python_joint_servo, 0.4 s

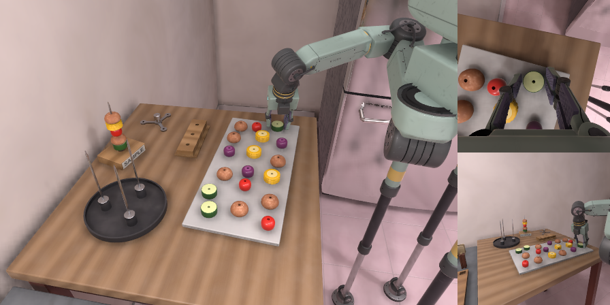R joints 120 105 -81 134 -92 96 116, 425 -344 39, -7 -37 -93, -98 18 0, 45. Torso joints 613. Base. Camera 730 498 613, -13 -77 -62, -98 18 -2
arm.servo_j([2.086, 1.839, -1.406, 2.347, -1.612, 1.667, 2.018])
arm.gripper.move(0.045)
torso.move(0.613)
base.move(0.000, 0.000, 0.000)

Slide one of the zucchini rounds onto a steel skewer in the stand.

arm.servo_j([2.086, 1.840, -1.404, 2.346, -1.610, 1.669, 2.017])
arm.gripper.move(0.037)
